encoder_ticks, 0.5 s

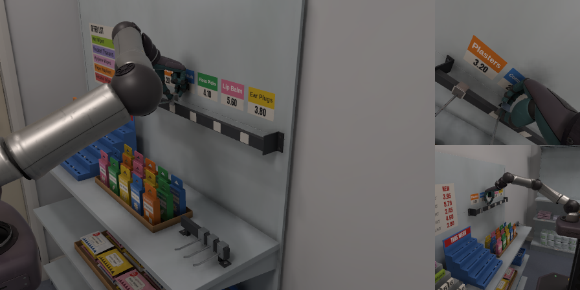R joints 15 64 94 77 -109 78 65, 667 244 325, 20 -1 -98, 98 1 20, 15, tips 15 31 125, 23 61 125, 6 60 126, -10 43 56, -22 42 50. Torso joints 679. Base. Camera -1 -759 642, 60 71 -37, 77 -64 1
2222,2774,3119,2920,808,2934,2785,15,15,31,125,23,61,125,6,60,126,-10,43,56,-22,42,50,679,0,0,2048

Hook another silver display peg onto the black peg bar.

2232,2800,3108,2954,776,2919,2818,0,15,41,122,23,57,124,6,56,124,-11,42,56,-21,42,51,680,0,0,2048
